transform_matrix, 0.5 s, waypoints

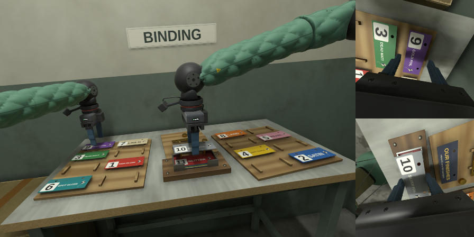R 635 -58 84, 0 0 -100, 97 -26 0, 55. L 960 246 52, 0 0 -100, 96 -30 0, 69. Camera 201 147 331, 89 -33 -30, -37 -93 -7
right matrix: 0.257 0.966 0.002 0.635 0.966 -0.257 0.004 -0.058 0.004 0.001 -1.000 0.084; gripper: 0.055
left matrix: 0.296 0.955 -0.003 0.960 0.955 -0.296 -0.001 0.246 -0.001 -0.002 -1.000 0.052; gripper: 0.069

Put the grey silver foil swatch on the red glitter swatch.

right matrix: 0.253 0.968 0.001 0.635 0.968 -0.253 0.003 -0.057 0.003 0.000 -1.000 0.064; gripper: 0.052
left matrix: 0.296 0.955 -0.003 0.960 0.955 -0.296 -0.001 0.245 -0.002 -0.003 -1.000 0.038
